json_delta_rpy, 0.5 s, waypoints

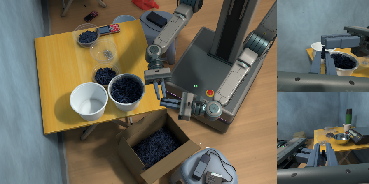R 593 -64 255, 77 64 -7, 64 -77 0, 13. L 598 -52 221, 34 -94 0, -94 -34 0, 7. Camera 1253 252 1480, -44 -28 -85, -53 85 -1

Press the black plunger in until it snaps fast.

{"right": {"position": {"x": 3.8, "y": -2.3, "z": 4.0}, "rotation": {"roll": 2.7, "pitch": -2.8, "yaw": 0.5}}, "left": {"position": {"x": 0.1, "y": 0.2, "z": -0.2}, "rotation": {"roll": 0.4, "pitch": 0.0, "yaw": 0.1}, "grip": 0.00}}
